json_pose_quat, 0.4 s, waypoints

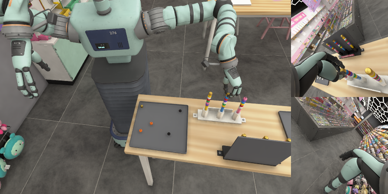R 526 -83 1251, 0 0 -100, 100 0 0, 81, tips 13 -10 103, 18 89 104, 3 90 105. L 383 521 989, -1 0 -100, -85 -53 1, 6, tips 13 -31 104, 21 -50 105, 5 -48 105. Base. Camera 866 249 1592, -62 -9 -78, -3 100 -9
{"right": {"position": [0.526, -0.083, 1.251], "rotation": [0.001, -0.707, -0.707, -0.001], "gripper": 0.081, "thumb": [0.013, -0.010, 0.103], "index": [0.018, 0.089, 0.104], "middle": [0.003, 0.090, 0.105]}, "left": {"position": [0.383, 0.521, 0.989], "rotation": [0.002, 0.875, -0.484, -0.004], "gripper": 0.006, "thumb": [0.013, -0.031, 0.104], "index": [0.021, -0.050, 0.105], "middle": [0.005, -0.048, 0.105]}, "base": [0.000, 0.000, 0.000]}

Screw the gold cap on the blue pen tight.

{"right": {"position": [0.527, -0.084, 1.250]}, "left": {"position": [0.384, 0.523, 0.989], "rotation": [0.002, 0.596, -0.803, -0.003], "gripper": 0.000, "thumb": [0.013, -0.043, 0.100], "index": [0.019, -0.042, 0.102], "middle": [0.005, -0.043, 0.103]}}
